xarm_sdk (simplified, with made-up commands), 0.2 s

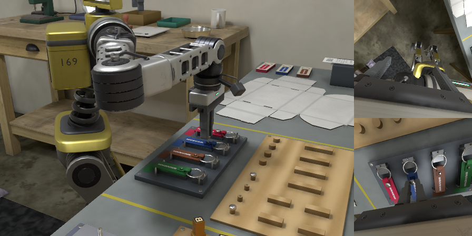R 247 -344 52, 0 0 -100, -67 -74 0, 14. L 180 214 303, 0 0 -100, 0 -100 0, 110. Base. Camera -52 -1162 457, 24 89 -39, 96 -26 0
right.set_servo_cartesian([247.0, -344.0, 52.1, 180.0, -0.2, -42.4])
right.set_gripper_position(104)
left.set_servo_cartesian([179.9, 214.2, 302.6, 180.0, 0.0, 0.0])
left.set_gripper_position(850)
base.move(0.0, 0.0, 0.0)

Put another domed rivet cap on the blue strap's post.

right.set_servo_cartesian([247.2, -344.8, 43.5, 180.0, -0.2, -42.4])
right.set_gripper_position(69)
